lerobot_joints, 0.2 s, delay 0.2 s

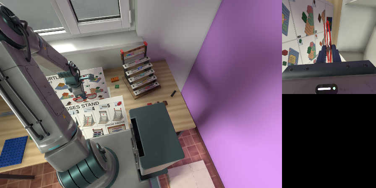R joints 70 34 -12 122 16 25 -102, 129 -413 188, 0 1 -100, -12 99 1, 15. Torso joints 594. Base. Head -104 57. Camera -93 82 869, -13 -52 -84, -97 25 0
{"j1.pos": 70.2, "j2.pos": 34.5, "j3.pos": -12.2, "j4.pos": 122.2, "j5.pos": 16.0, "j6.pos": 25.2, "j7.pos": -102.0, "grip.pos": 14, "t1.pos": 594.4, "forward.pos": 0.0, "left.pos": 0.0, "turn_left.pos": 0.0, "pan.pos": -104.2, "tilt.pos": 57.2}

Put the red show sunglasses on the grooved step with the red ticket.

{"j1.pos": 86.7, "j2.pos": 37.7, "j3.pos": -8.9, "j4.pos": 120.9, "j5.pos": 13.6, "j6.pos": 22.7, "j7.pos": -115.6, "grip.pos": 12, "t1.pos": 594.4, "forward.pos": 0.0, "left.pos": 0.0, "turn_left.pos": 0.0, "pan.pos": -104.2, "tilt.pos": 57.2}
